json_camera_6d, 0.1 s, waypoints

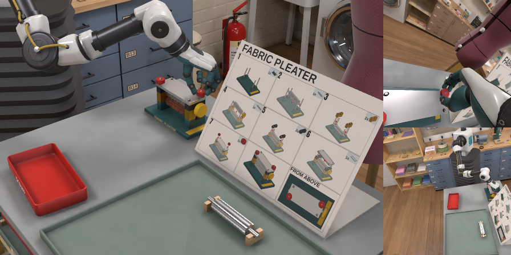R 23 -100 1451, 1 85 52, 98 -10 15, 16, tips 17 32 124, 24 63 125, 5 64 125, -9 40 59, -21 40 54. Base. Camera 786, 0 -85 -52
{"arm": {"position": [0.023, -0.100, 1.451], "rotation": [-0.180, -0.511, 0.841, 0.984, -0.098, 0.151], "gripper": 0.016, "thumb": [0.017, 0.032, 0.124], "index": [0.024, 0.063, 0.125], "middle": [0.005, 0.064, 0.125], "ring": [-0.009, 0.040, 0.059], "little": [-0.021, 0.040, 0.054]}, "base": [0.000, 0.000, 0.000]}

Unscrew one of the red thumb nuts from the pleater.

{"arm": {"position": [0.022, -0.100, 1.451], "rotation": [-0.186, -0.515, 0.837, 0.983, -0.105, 0.153], "gripper": 0.002, "thumb": [0.017, 0.033, 0.124], "index": [0.024, 0.064, 0.125], "middle": [0.005, 0.065, 0.125], "ring": [-0.009, 0.040, 0.060], "little": [-0.021, 0.040, 0.055]}, "base": [0.000, 0.000, 0.000]}
